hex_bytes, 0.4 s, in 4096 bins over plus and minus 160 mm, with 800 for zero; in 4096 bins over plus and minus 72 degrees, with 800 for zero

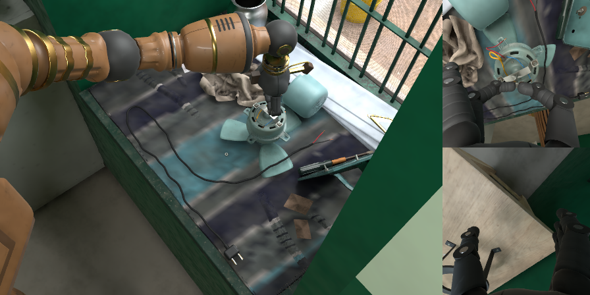R 114 818 -181, 0 100 0, 11 0 99, 126, tips 0 -75 145, 23 74 147, 0 74 147, -23 74 147. L 118 925 679, 0 100 0, 18 0 -98, 2, tips 0 11 128, 23 -95 136, 0 -8 130, -23 -93 137. Camera 1093, 0 86 51, 100 0 0

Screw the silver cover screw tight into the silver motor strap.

8008008008008008000008008008008008008008008008008008008008158027F9804802CCEFFF80080C8068007F07F08007EE8068007EE7E3
